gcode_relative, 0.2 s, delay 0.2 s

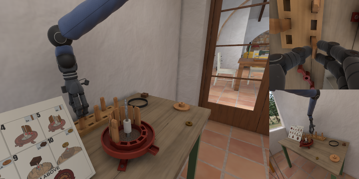R 875 -321 118, -6 1 -100, -92 39 6, 7, tips 0 -16 177, 15 15 179, -15 12 179. Base. Camera 427 132 418, 30 -90 -31, -95 -30 -5

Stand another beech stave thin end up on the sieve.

G91 G1 X-16.8 Y8.6 Z47.1 A0.0 B0.0 C-3.9 S0.0
M100 (thumb) 0.0 10.5 -4.6
M100 (index) 0.0 -4.1 -3.1
M100 (middle) 0.0 -6.2 -3.0
